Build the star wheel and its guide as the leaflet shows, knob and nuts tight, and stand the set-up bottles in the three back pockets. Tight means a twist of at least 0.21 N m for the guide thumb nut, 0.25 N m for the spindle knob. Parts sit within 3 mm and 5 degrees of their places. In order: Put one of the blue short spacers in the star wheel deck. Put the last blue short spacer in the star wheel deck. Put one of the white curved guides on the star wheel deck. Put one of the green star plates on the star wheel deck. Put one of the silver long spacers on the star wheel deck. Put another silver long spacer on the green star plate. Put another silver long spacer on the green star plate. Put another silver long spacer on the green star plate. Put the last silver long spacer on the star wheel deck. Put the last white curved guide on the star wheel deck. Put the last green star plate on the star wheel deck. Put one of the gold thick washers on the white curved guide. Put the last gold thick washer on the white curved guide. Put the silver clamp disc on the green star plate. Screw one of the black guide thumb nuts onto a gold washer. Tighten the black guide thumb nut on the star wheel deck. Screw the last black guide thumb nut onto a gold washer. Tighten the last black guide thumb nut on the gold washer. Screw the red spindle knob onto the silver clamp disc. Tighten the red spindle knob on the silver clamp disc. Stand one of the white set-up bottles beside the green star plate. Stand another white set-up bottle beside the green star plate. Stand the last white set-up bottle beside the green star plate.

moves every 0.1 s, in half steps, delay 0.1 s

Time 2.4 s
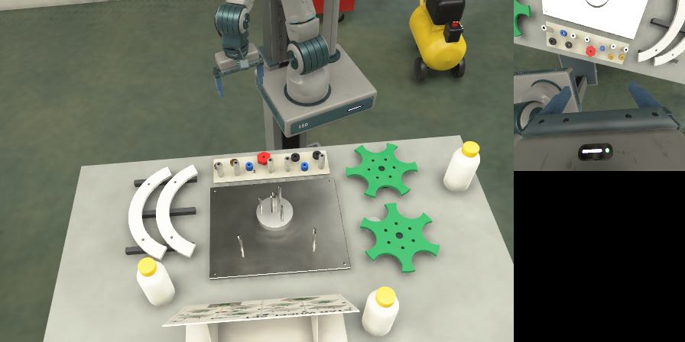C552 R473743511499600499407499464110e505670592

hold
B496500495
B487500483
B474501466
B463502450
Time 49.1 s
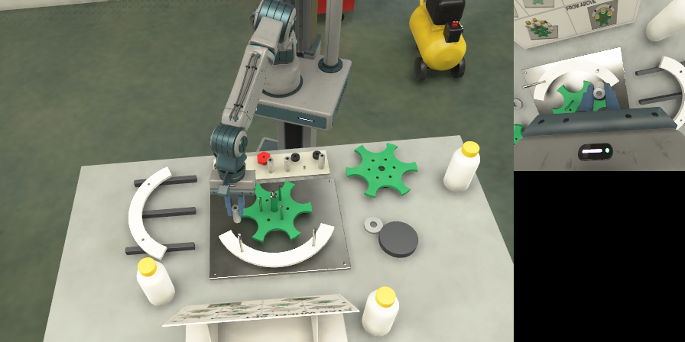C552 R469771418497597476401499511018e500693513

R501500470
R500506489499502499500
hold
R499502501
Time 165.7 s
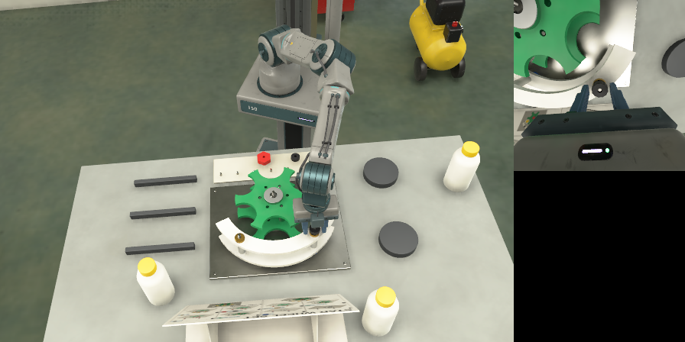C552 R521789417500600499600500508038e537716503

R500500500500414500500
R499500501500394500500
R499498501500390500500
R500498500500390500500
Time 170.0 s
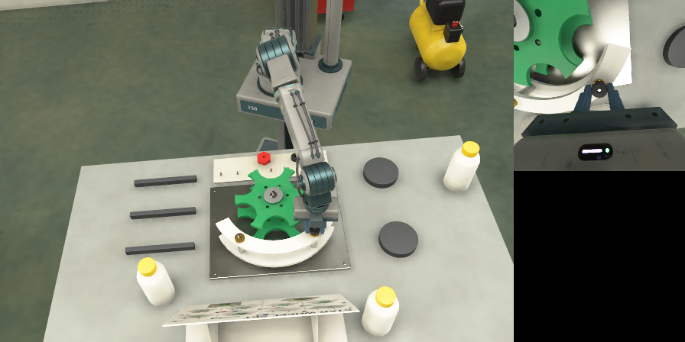C552 R521789417500600499600500490029e500708500

R499500499500580500500
R500500500500598500500
R500500500500602500500
R500500500500602500500
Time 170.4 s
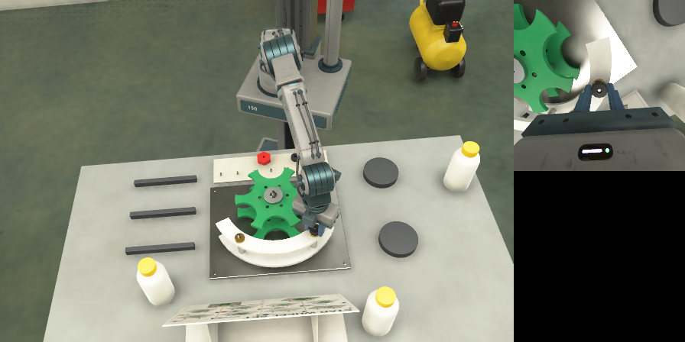C552 R521789417500600500573500432029e504707501

R500500500500602500500
R499500499500602500500
R499500499500602500500e530498504
R499500499500602500500
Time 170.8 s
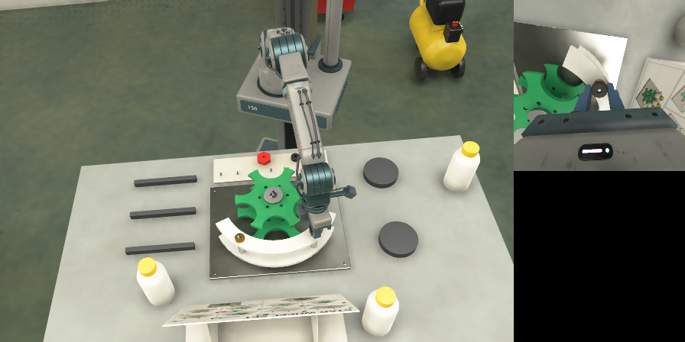C552 R521789417500600500516500401029e507707501

R499500499499602501500
R499500499501602501500
R499500499500602500500
R500500497500602500500
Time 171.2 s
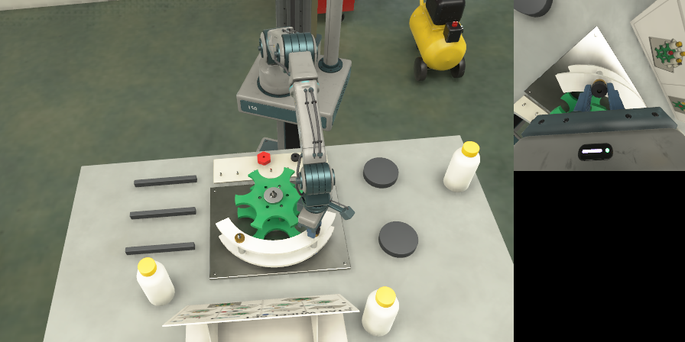C552 R521789418500600499436500423029e514706502

R500500497500602500500
R500500497500602500500
R500500497500602500500
R499500496500602500500
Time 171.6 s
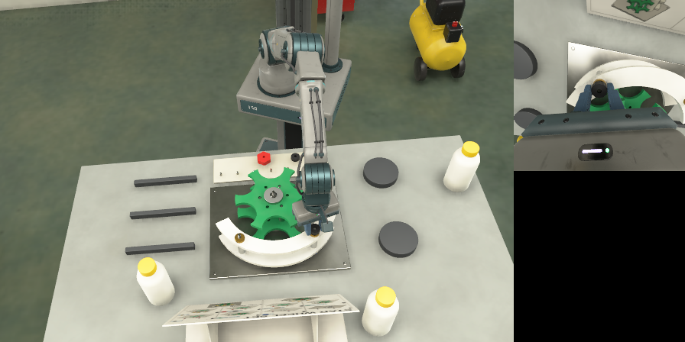C552 R521789418500600500401500487029e518707503

R499500496500596500500
R499500499500560500500
R499500499500522500500
hold
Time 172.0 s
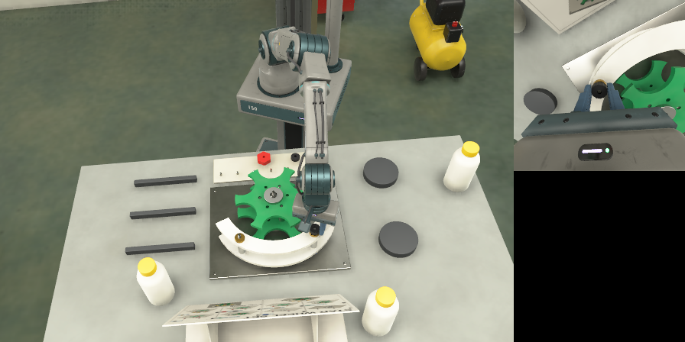C552 R521789417500600500405500531028e521708503

hold
R500500500500530500500
R500500500500558500500
R500500500500568500500e521506501
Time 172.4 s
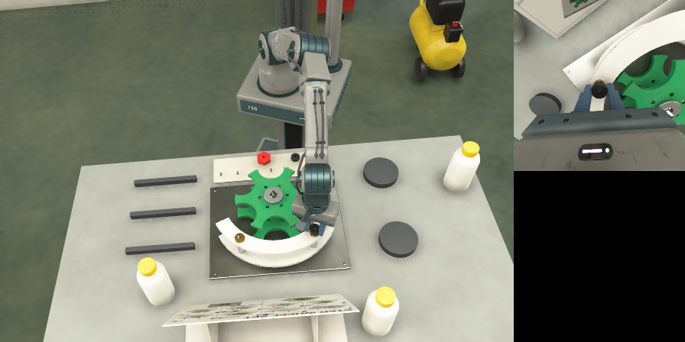C552 R521789417500600500410500544028e521708503

R500500500500564500500
R500498500500542500500
hold
R501500501500504500500
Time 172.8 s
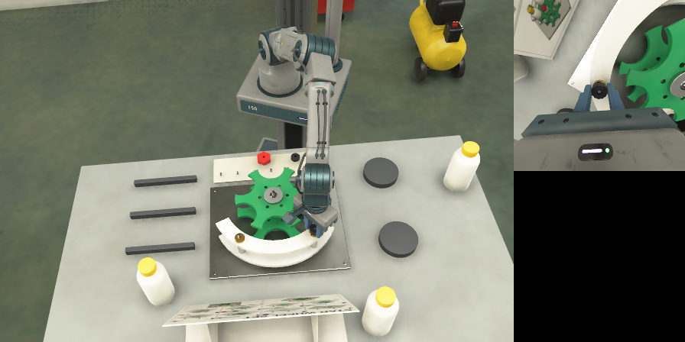C552 R520789417500600500432500573028e525709503

hold
hold
R501500501500544500500
R501500501500588500500
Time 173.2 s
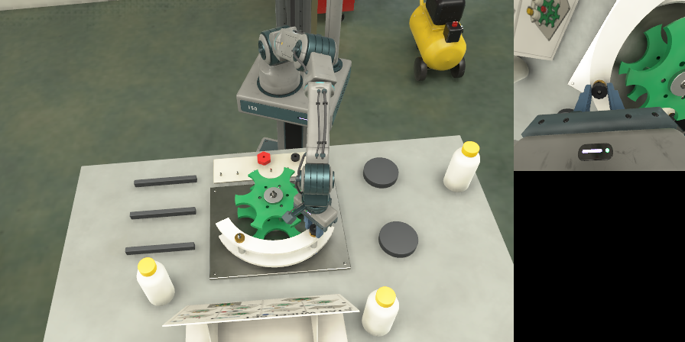C552 R521789417500600500441500581029e525709503

R500500500500606500500
R499500499500600500500
R499500499500564500500
hold
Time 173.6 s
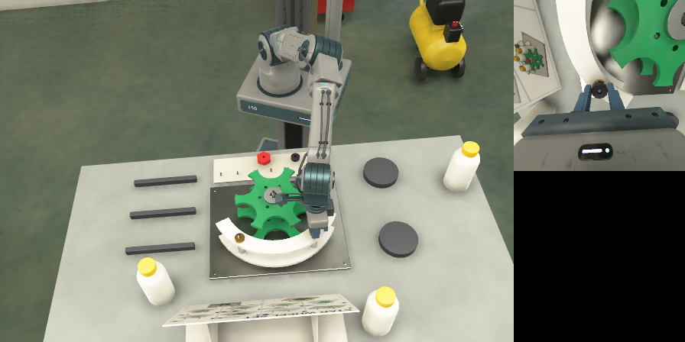C552 R521789418500600500502500600029e529711503

hold
hold
R501500499500544500500
R501500499500586500500
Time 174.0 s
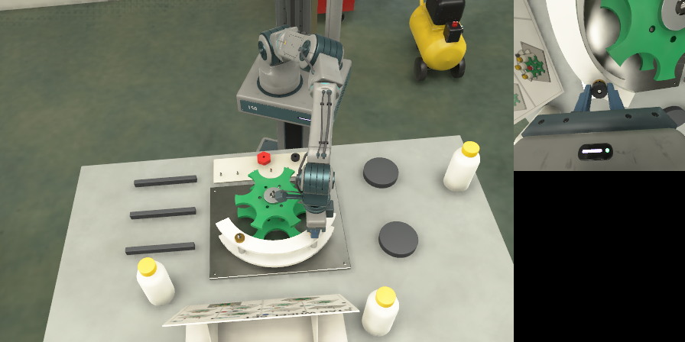C552 R521789418500600500507500600029e529711503

R500500497500606500500
R499500499500600500500e523516500
R499500499499564501500
hold
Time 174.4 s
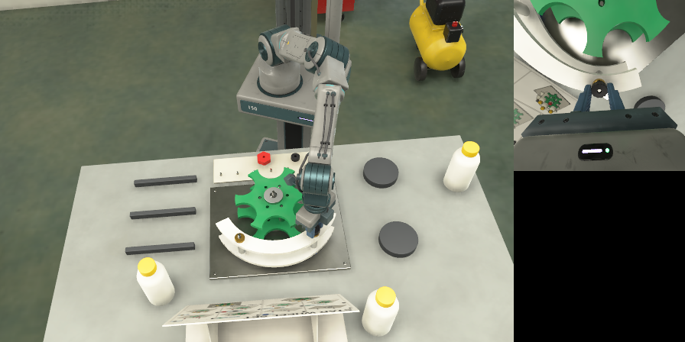C552 R521789417500600500571500570029e534714503

hold
R497500500500502500500
hold
R497500500500502500514
R497500500500500500510
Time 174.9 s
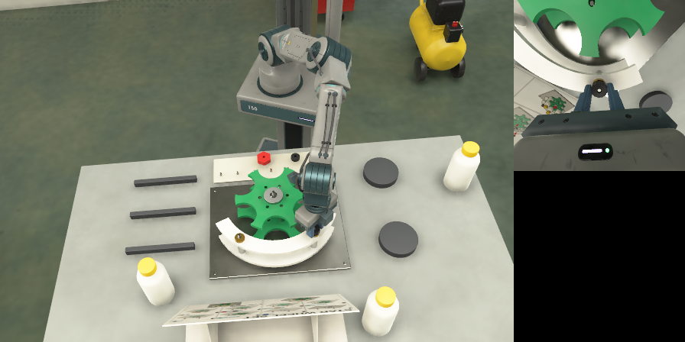C552 R521790417500600500572501569028e534714503

hold
hold
R501500501500494500500
R500500500500458500500
